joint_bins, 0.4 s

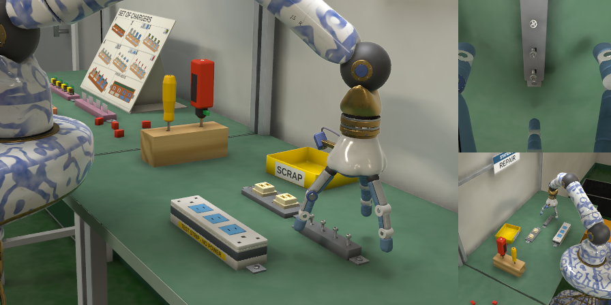R joints 61 59 -12 69 13 53 -21, 276 -539 54, 0 1 -100, 58 -82 -1, 142, tips 0 -81 147, 70 40 148, -69 40 147. Torso joints 589. Base. Camera -674 -937 467, 80 53 -28, 56 -83 3

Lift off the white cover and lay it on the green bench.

127 116 129 148 126 120 120 234 128 138 128 120 124 128 136 124 128 128 128 128 128
